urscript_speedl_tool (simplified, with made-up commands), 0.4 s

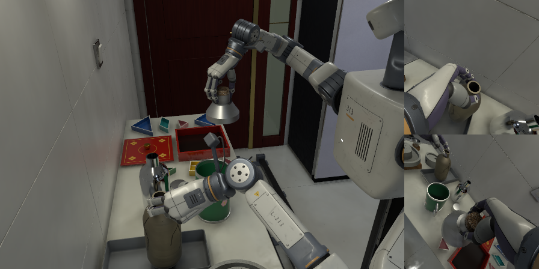R 52 420 1031, 0 100 0, -86 0 -51, 42, tips 15 17 124, 24 74 125, 7 74 125, -10 43 56, -22 42 51. L -119 515 624, -60 54 59, 70 0 71, 30, tips 15 -24 124, 23 -68 125, 6 -70 125, -10 -42 57, -22 -41 51. Base. Camera 750, -2 48 88, 100 4 0

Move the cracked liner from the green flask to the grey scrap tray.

right: speedl(in_tool([0.000, 0.000, 0.000, 0.00, 0.00, 0.00]), a=5)
right: rq_move(184)
right: set_thumb([0.000, 0.000, 0.000])
right: set_index([0.000, 0.000, 0.000])
right: set_middle([0.000, 0.000, 0.000])
right: set_ring([0.000, 0.000, 0.000])
right: set_little([0.000, 0.000, 0.000])
left: speedl(in_tool([-0.031, 0.000, 0.020, -0.01, -0.02, -0.01]), a=5)
left: rq_move(213)
left: set_thumb([0.000, 0.000, 0.000])
left: set_index([0.000, 0.000, 0.000])
left: set_middle([0.000, 0.000, 0.000])
left: set_ring([0.000, 0.000, 0.000])
left: set_little([0.000, 0.000, 0.000])
set_base([0.000, 0.000, 0.000])
